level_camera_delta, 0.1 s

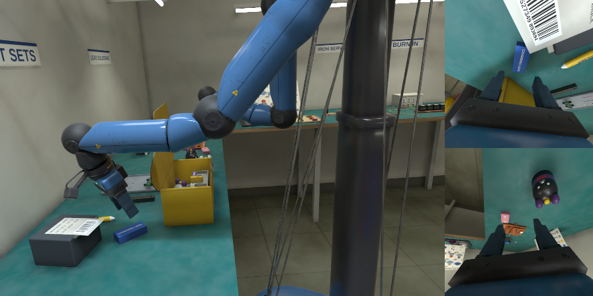R -113 312 1337, -20 83 52, -85 12 -52, 60. L -278 361 733, 28 93 25, -67 0 74, 60. Base. Camera 449, -2 28 96, 100 6 0

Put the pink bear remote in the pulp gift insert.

R500517552506513507500 L500500501500500499500 B500500500
